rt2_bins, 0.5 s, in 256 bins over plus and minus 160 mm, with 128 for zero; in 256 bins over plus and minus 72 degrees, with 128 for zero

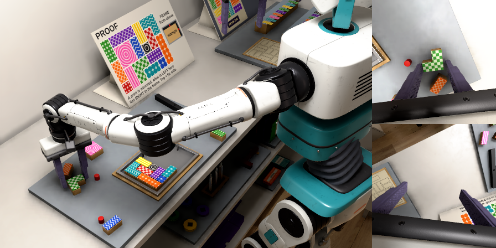R 498 -82 263, 1 1 -100, 26 97 1, 128. L 403 657 44, 0 0 -100, 6 100 0, 56. Base. Camera -518 945 992, 61 -47 -63, -61 -79 0

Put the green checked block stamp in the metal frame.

0 128 128 128 128 128 128 0 127 127 149 128 128 127 180 128 128 128
